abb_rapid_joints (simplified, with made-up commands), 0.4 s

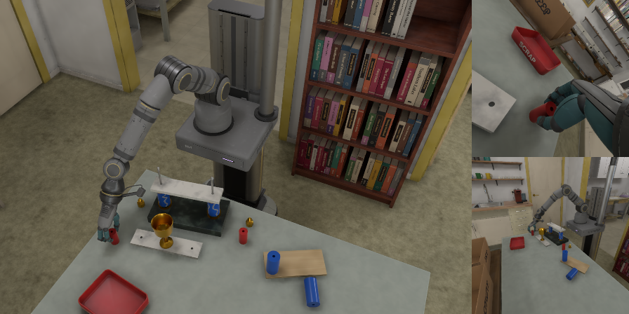R joints 2 41 -13 96 67 16 -72, 590 -80 841, 0 0 -100, 100 2 0, 22, tips 13 20 104, 18 56 105, 3 55 105. Torso joints 529. Base. Camera 1100 560 1954, -63 -28 -73, -41 91 0
MoveAbsJ [2.3,41.0,-13.0,95.8,66.9,16.2,-71.8], v10, fine, tool0;
g_MoveTo 22.5;
Set_thumb [12.5,20.0,104.2];
Set_index [18.0,55.5,105.2];
Set_middle [3.2,54.6,104.9];
Set_torso [529.5];
Set_base [0.0,0.0,0.0];

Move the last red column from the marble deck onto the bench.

MoveAbsJ [-3.5,36.5,-20.1,96.4,59.8,20.8,-62.2], v80, fine, tool0;
g_MoveTo 44.0;
Set_thumb [12.5,7.6,104.2];
Set_index [18.0,69.4,105.2];
Set_middle [3.2,69.5,104.9];
